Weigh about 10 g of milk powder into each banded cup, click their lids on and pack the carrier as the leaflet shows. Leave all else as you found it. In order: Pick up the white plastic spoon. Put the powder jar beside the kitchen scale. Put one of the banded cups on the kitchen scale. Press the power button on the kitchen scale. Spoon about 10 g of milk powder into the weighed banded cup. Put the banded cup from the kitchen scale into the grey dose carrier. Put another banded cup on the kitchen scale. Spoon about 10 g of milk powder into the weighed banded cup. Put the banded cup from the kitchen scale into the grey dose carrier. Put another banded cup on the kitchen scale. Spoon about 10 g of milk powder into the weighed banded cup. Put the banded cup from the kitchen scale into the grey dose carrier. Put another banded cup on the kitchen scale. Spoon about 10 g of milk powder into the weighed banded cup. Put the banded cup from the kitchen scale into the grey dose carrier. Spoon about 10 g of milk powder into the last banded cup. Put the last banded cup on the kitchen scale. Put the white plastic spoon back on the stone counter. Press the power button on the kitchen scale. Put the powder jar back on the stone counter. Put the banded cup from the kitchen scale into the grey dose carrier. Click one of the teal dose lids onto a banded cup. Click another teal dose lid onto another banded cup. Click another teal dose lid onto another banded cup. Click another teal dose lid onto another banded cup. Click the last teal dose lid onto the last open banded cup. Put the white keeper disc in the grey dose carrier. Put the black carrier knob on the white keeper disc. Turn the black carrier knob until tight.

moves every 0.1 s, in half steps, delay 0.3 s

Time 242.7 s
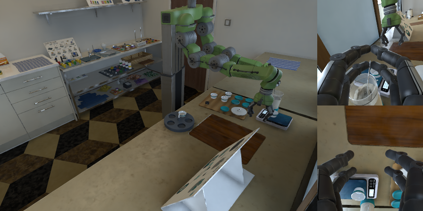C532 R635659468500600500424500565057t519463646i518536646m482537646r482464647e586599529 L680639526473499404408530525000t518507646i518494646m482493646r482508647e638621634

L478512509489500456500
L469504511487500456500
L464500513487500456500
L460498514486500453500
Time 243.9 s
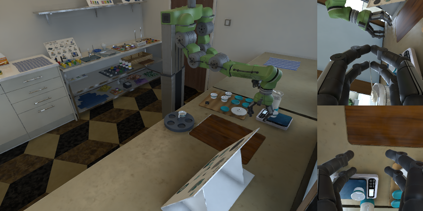C532 R635659468500600500424500565057t519463646i518536646m482537646r482464647e586599529 L660640528474500403476597506000t518507646i518494646m482493646r482508647e621633642

L460564432502500507500
L465574440502498507500
L479552455505498516500
L499506477509500535500
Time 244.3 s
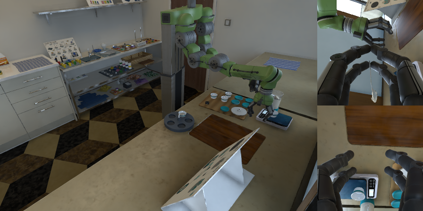C532 R635659468500600500424500565057t519463646i518536646m482537646r482464647e586599529 L649645511473500404475597507000t518507646i518494646m482493646r482508647e621632632

L518466491513500549500
L527452496515498556500
L534450494515500556500
Re503496497 L540452492515500556500e530462478
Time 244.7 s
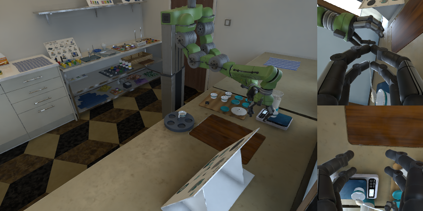C532 R635659468500600500424500565057t519463646i518536646m482537646r482464647e586599529 L647652502473499404457590511000t518507646i518494646m482493646r482508647e623629625

L546456490515500556500
L550464489515500556500
L547468491513500549500
L537478496510500539500
